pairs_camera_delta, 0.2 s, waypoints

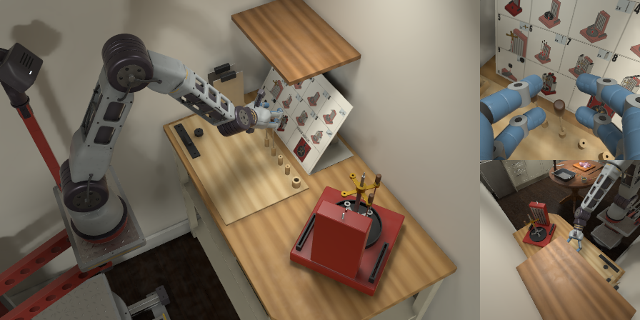R 102 -154 1675, 49 -17 86, 83 40 -39, 31, tips 18 -23 147, 18 24 147, -18 23 147, -18 -23 147. Base. Camera 1421, -5 -64 -77

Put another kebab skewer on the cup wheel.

position x=+5 y=+2 z=+16 grip=-1 thumb thumb_x=+0 thumb_y=+1 thumb_z=+0 index index_x=+0 index_y=+0 index_z=+0 middle middle_x=+0 middle_y=-1 middle_z=+0 ring ring_x=+0 ring_y=+1 ring_z=+0 | base forward=+0 left=+0 turn_left=+0.0
